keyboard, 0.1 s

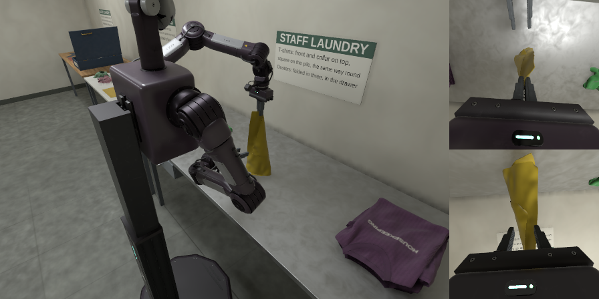R 59 669 1023, 67 26 69, -72 0 70, 41. L 150 508 1115, 0 100 0, -60 0 80, 2. Base. Camera 1693, -2 54 84, 100 4 0

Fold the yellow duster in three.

R> d4 f3 w9 i1 e3 l1 x3 L> z2
